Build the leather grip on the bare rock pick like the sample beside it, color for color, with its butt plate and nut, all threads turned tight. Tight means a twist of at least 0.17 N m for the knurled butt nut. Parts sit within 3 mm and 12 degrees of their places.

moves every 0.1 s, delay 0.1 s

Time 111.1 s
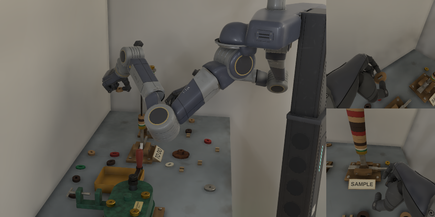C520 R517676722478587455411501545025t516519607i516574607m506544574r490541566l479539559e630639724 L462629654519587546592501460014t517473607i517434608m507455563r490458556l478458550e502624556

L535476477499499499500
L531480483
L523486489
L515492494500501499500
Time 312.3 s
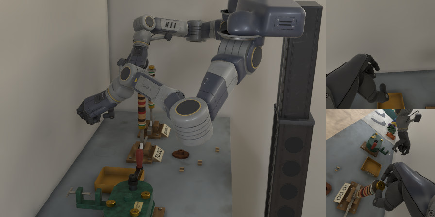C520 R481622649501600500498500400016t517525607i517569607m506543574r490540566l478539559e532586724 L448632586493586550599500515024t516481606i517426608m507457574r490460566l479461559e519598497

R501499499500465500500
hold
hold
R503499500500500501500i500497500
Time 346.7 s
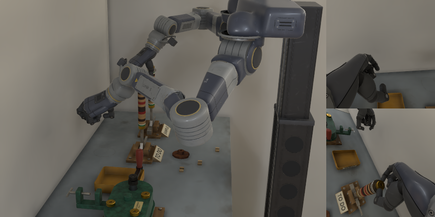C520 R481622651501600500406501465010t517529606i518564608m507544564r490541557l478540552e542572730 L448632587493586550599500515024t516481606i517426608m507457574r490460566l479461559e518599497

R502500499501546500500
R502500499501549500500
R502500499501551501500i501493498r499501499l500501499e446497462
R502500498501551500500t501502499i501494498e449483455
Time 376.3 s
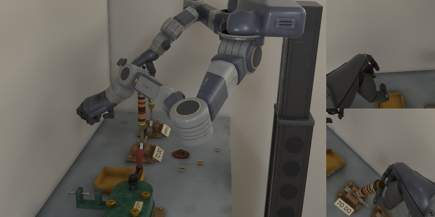C520 R482623650500600500400500495011t517528607i517565608m506543574r490540566l479539560e534562726 L448632586493586550599500515024t516481606i517426608m507457574r490460566l479461559e519598497

Rt501516492i503483490m500500497r500500497l501500497
R501500500500502500500t502522489i504480487m500500497l501500497
R501500500500511500500m500500497r500500497l501501497
R502500501500519500500t503523489i505478487m500500497r500500497l501500497
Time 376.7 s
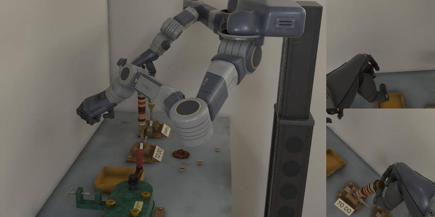C520 R481623650501600500400501499010t517529606i518564608m506543571r490540563l479539557e532562725 L448632586493586550599500515024t516481606i517426608m507457574r490460566l479461559e519598497

R501500500500522500500t503522488m500500497r500500497l500500498
R501500501500523500500m500500497r500500497l500500498e476499482
R502500502500524500500
R503500502501522500500m500500497r500501497l500501498
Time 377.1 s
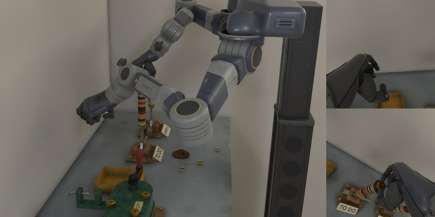C520 R481623650500600499404501527010t512529607i518564608m506543568r491540560l479539554e525562720 L448632586493586550599500515024t516481606i517426608m507457574r490460566l479461559e519598497

R502500501500513500500
Rt509522488m500500497l500501498
Rm500501498r499501499
hold
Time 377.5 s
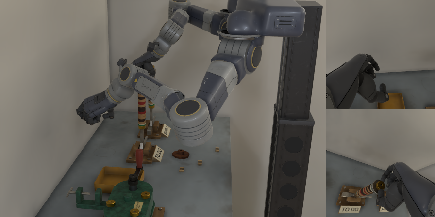C520 R482623650500600500411500546009t512530607i518564608m506543565r491541557l479541552e519563715 L448632586493586550599500515024t516481606i517426608m507457574r490460566l479461559e519598497

Rt507516492i503484491l500501500
Rt502505498i501495498r501500500l500500501
Rt500499500i500501500m500499501
Rt500497500i500502500l500499500
Rt499496501i499503500
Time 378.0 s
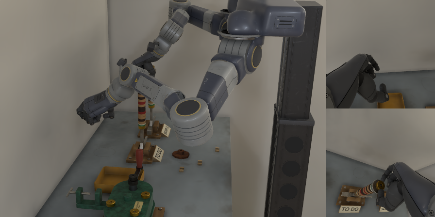C520 R482623650500600500411501546010t512529607i518564608m506544563r491541557l478541552e519563715 L448632586493586550599500515024t516481606i517426608m507457574r490460566l479461559e519598497

Rt499496501i499503500
Rt500498500
Rt503500499i500502499m500500504r499499504l501499503
Rt504500499m500500506
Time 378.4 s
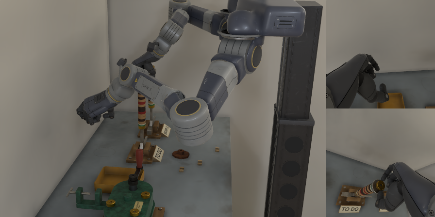C520 R482623651500600500411501546016t511525607i517568608m506543564r491541557l478540552e519563715 L448632586493586550599500515024t516481606i517426608m507457574r490460566l479461559e519598497

Rt504500500m500500506r499501505l501499506
Rt503500500m500500506r500500505
Rr500500504
Rm500501503r500499503l500500502
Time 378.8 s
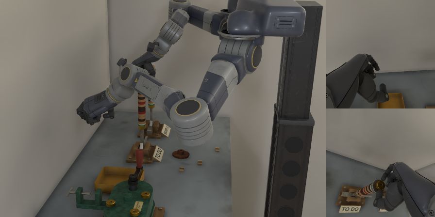C520 R482623651500600500411501546016t516525607i517569607m506543572r490541564l479539558e519563715 L448632586493586550599500515024t516481606i517426608m507457574r490460566l479461559e519598497

Rt500496500i499504500
R501496500
R501492500e501493500
R502487500i500501500
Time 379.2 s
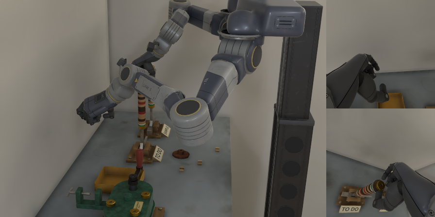C520 R482622650501600500411501546022t517521607i517572607m506544574r490540566l479539559e519561715 L448632586493586550599500515024t516481606i517426608m507457574r490460566l479461559e519598497

R504483500500501500500
R509484498500502500500
R516490496500503500500e496490492
R526499493500505500500e493483489
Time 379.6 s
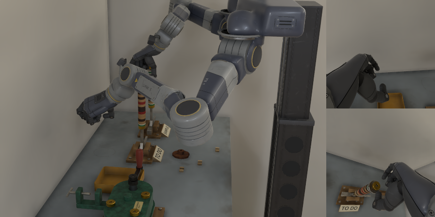C520 R483616650500600500412500547022t517521607i517573607m506544574r490540566l479539559e519559715 L448632586493586550599500515024t516481606i517426608m507457574r490460566l479461559e519598497

R534505493500506500500e491482485
R539505498500506500500e494485488
R540499506e502490498
R535487515500500499500e514499514
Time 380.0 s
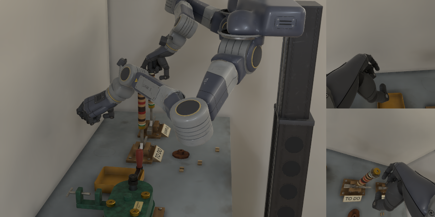C520 R499617648500600500416500555023t517521607i517573607m506544574r490540566l479539559e517551710 L448632586493586550599500515024t516481606i517426608m507457574r490460566l479461559e519598497

R528477522500496499500e526511528
R520473524500494499500e530524532
R513474522500494500500e531523529
R508481515500495500500
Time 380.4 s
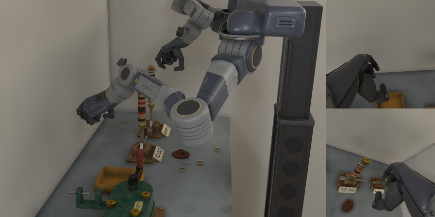C520 R510607657500600500413500550023t517521607i517573607m506544574r490540566l479539559e529558722 L448632586493586550599500515024t516481606i517426608m507457574r490460566l479461559e519598497

R504488508501496500500
R502494503
hold
hold
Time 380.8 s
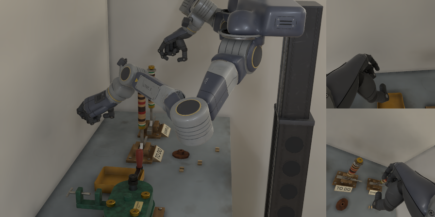C520 R511603660500600500411500546023t517521607i517573607m506544574r490540566l479539559e533559725 L448632586493586550599500515024t516481606i517426608m507457574r490460566l479461559e519598497

hold
hold
hold
hold
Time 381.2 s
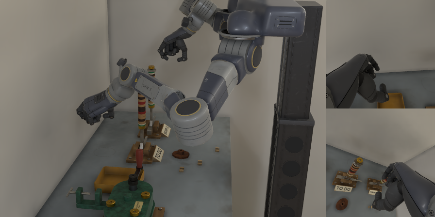C520 R511603660500600500411500546023t517521607i517573607m506544574r490540566l479539559e533559725 L448632586493586550599500515024t516481606i517426608m507457574r490460566l479461559e519598497

hold
hold
hold
hold
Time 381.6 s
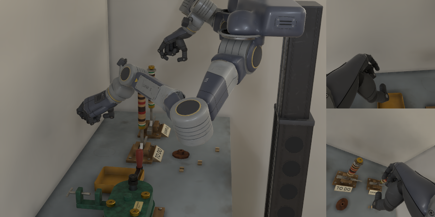C520 R511603660500600500411500546023t517521607i517573607m506544574r490540566l479539559e533559725 L448632586493586550599500515024t516481606i517426608m507457574r490460566l479461559e519598497

done
